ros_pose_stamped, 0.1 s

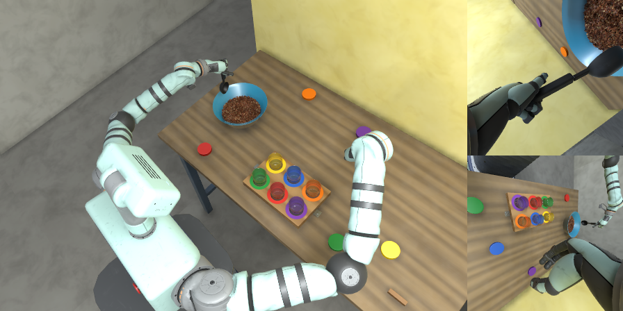R 618 -214 328, 61 -20 -77, -23 88 -42, 26, tips 13 20 104, 17 59 105, 4 59 105. L 643 481 243, 73 58 -36, -61 79 2, 0, tips 55 -81 67, 19 -35 52, 4 -36 47. Base. Camera 58 -500 1292, 26 49 -83, 76 -63 -13
right_pose: {position: {x: 0.6180, y: -0.2139, z: 0.3282}, orientation: {x: -0.181, y: 0.922, z: -0.166, w: 0.298}}
right_gripper: {position: 0.0264}
right_thumb: {thumb_x: 0.0126, thumb_y: 0.0200, thumb_z: 0.1042}
right_index: {index_x: 0.0173, index_y: 0.0589, index_z: 0.1052}
right_middle: {middle_x: 0.0039, middle_y: 0.0591, middle_z: 0.1048}
left_pose: {position: {x: 0.6430, y: 0.4814, z: 0.2433}, orientation: {x: -0.259, y: 0.783, z: 0.192, w: 0.531}}
left_gripper: {position: 0.0000}
left_thumb: {thumb_x: 0.0547, thumb_y: -0.0807, thumb_z: 0.0666}
left_index: {index_x: 0.0185, index_y: -0.0348, index_z: 0.0518}
left_middle: {middle_x: 0.0045, middle_y: -0.0360, middle_z: 0.0469}
base: {forward: 0.0000, left: 0.0000, turn_left: 0.000}

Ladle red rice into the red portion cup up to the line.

right_pose: {position: {x: 0.6176, y: -0.2138, z: 0.3284}, orientation: {x: -0.181, y: 0.922, z: -0.166, w: 0.299}}
right_gripper: {position: 0.0260}
right_thumb: {thumb_x: 0.0122, thumb_y: 0.0201, thumb_z: 0.1046}
right_middle: {middle_x: 0.0039, middle_y: 0.0589, middle_z: 0.1048}
left_pose: {position: {x: 0.6431, y: 0.4803, z: 0.2421}, orientation: {x: -0.260, y: 0.783, z: 0.196, w: 0.531}}
left_thumb: {thumb_x: 0.0543, thumb_y: -0.0803, thumb_z: 0.0674}
left_index: {index_x: 0.0185, index_y: -0.0366, index_z: 0.0490}
left_middle: {middle_x: 0.0044, middle_y: -0.0392, middle_z: 0.0441}
base: {forward: 0.0001, left: 0.0001, turn_left: 0.000}
